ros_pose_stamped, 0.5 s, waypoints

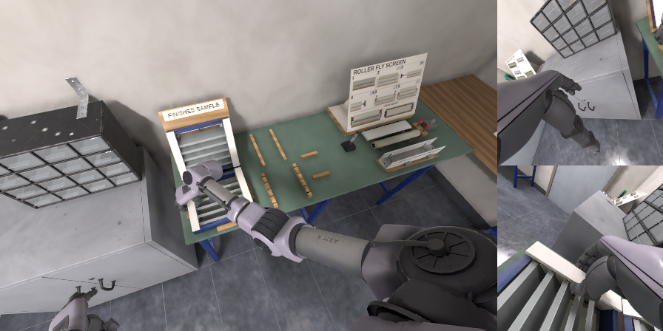R 598 -138 52, 1 3 -100, 49 87 3, 26, tips 15 26 124, 22 66 125, 5 67 125, -12 42 55, -28 40 51. L 469 222 217, 0 0 -100, -100 0 0, 96, tips 15 12 123, 26 -105 124, 5 -106 125, -16 -106 122, -40 -102 103. Base. Head -48 58. Camera 206 -51 888, 35 -39 -85, -74 -67 0
right_pose: {position: {x: 0.5981, y: -0.1376, z: 0.0521}, orientation: {x: -0.253, y: -0.967, z: -0.013, w: 0.001}}
right_gripper: {position: 0.0257}
right_thumb: {thumb_x: 0.0147, thumb_y: 0.0258, thumb_z: 0.1241}
right_index: {index_x: 0.0222, index_y: 0.0665, index_z: 0.1254}
right_middle: {middle_x: 0.0050, middle_y: 0.0665, middle_z: 0.1249}
right_ring: {ring_x: -0.0117, ring_y: 0.0424, ring_z: 0.0555}
right_little: {little_x: -0.0277, little_y: 0.0397, little_z: 0.0511}
left_pose: {position: {x: 0.4694, y: 0.2219, z: 0.2170}, orientation: {x: -0.707, y: 0.707, z: 0.000, w: 0.000}}
left_gripper: {position: 0.0960}
left_thumb: {thumb_x: 0.0150, thumb_y: 0.0120, thumb_z: 0.1231}
left_index: {index_x: 0.0259, index_y: -0.1054, index_z: 0.1244}
left_middle: {middle_x: 0.0050, middle_y: -0.1062, middle_z: 0.1253}
left_ring: {ring_x: -0.0161, ring_y: -0.1064, ring_z: 0.1217}
left_little: {little_x: -0.0397, little_y: -0.1020, little_z: 0.1032}
base: {forward: 0.0000, left: 0.0000, turn_left: 0.000}
head: {pan: -0.838, tilt: 1.013}

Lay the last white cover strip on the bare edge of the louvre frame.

right_pose: {position: {x: 0.5974, y: -0.1383, z: 0.0511}, orientation: {x: -0.253, y: -0.967, z: -0.013, w: 0.001}}
right_gripper: {position: 0.0380}
right_thumb: {thumb_x: 0.0147, thumb_y: 0.0191, thumb_z: 0.1243}
right_index: {index_x: 0.0229, index_y: 0.0737, index_z: 0.1255}
right_middle: {middle_x: 0.0050, middle_y: 0.0742, middle_z: 0.1250}
right_ring: {ring_x: -0.0117, ring_y: 0.0414, ring_z: 0.0585}
right_little: {little_x: -0.0275, little_y: 0.0393, little_z: 0.0531}
left_pose: {position: {x: 0.4692, y: 0.2216, z: 0.2170}, orientation: {x: -0.707, y: 0.707, z: 0.000, w: 0.000}}
base: {forward: 0.0000, left: 0.0002, turn_left: 0.000}
head: {pan: -0.836, tilt: 1.013}
